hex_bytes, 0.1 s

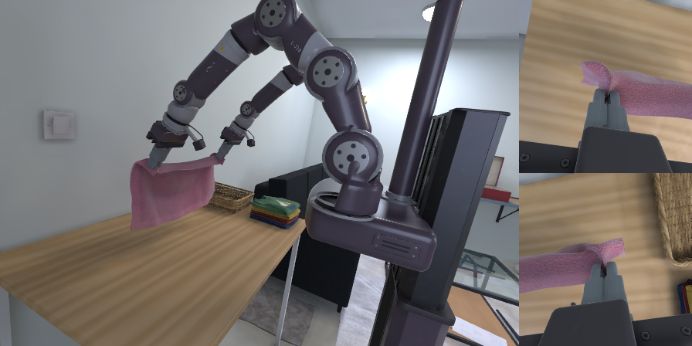R -140 154 1026, -44 88 18, 40 2 92, 5. L -280 155 702, -43 88 19, 40 0 92, 4. Base. Camera 463, 3 19 98, 99 -14 0

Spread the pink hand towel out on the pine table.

7FD8017FB800800800F33800800800800800800F54800800800
